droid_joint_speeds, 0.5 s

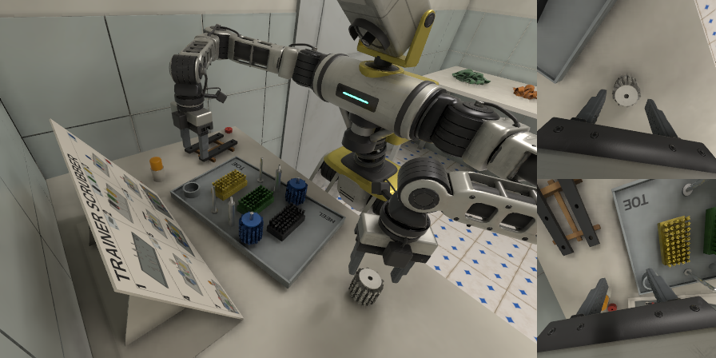R joints 101 58 -98 109 -84 89 -140, 419 -251 112, 0 0 -100, -19 98 0, 68. L joints 92 75 -92 135 -89 90 -78, 308 266 84, 0 0 -100, -68 73 0, 68. Torso joints 356. Base. Camera 664 355 511, -51 -60 -61, -79 61 7

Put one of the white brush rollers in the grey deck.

[0.00, 0.00, 0.00, 0.00, 0.00, 0.00, 0.00, 0.39, -0.13, -0.01, -0.07, -0.01, -0.16, -0.11, 0.00, 0.38, 0.000, 0.000, 0.000, 0.000]
